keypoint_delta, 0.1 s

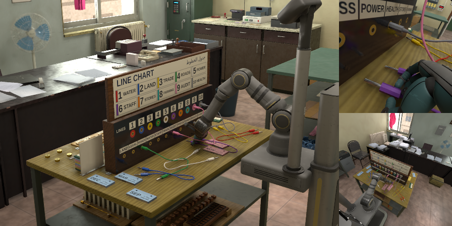R 127 942 2257, -42 86 28, 56 0 83, 10, tips 14 22 89, 15 54 90, 5 36 61. Base. Camera 942, 0 32 95, 100 1 0

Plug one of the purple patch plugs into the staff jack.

R503501506498499496503499503t500498500i499504502m499500501 B500500500
